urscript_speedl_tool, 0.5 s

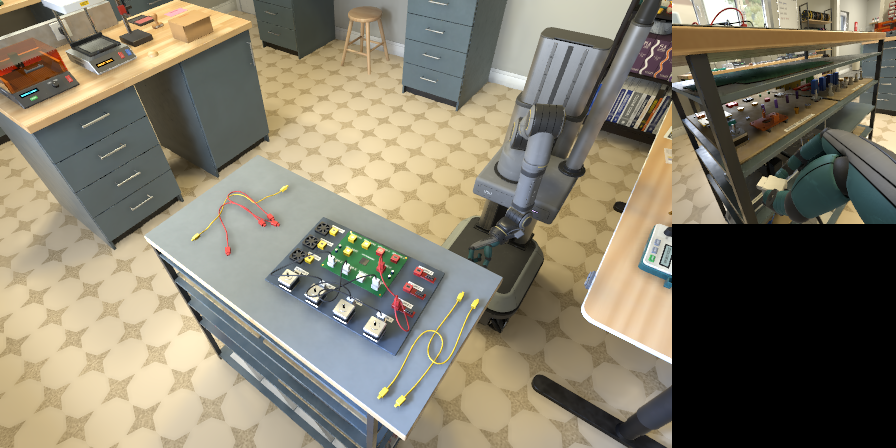R 394 1059 765, -18 61 -77, -97 0 23, 5, tips 13 29 104, 12 55 106, 5 37 52. Base. Camera 1758, -4 73 68, 100 5 0

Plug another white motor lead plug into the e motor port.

speedl(in_tool([0.049, 0.000, -0.039, 0.00, 0.00, 0.00]), a=5)
rq_move(255)
set_thumb([0.000, 0.000, 0.000])
set_index([0.000, 0.000, 0.000])
set_middle([0.000, 0.000, 0.000])
set_base([0.000, 0.000, 0.000])
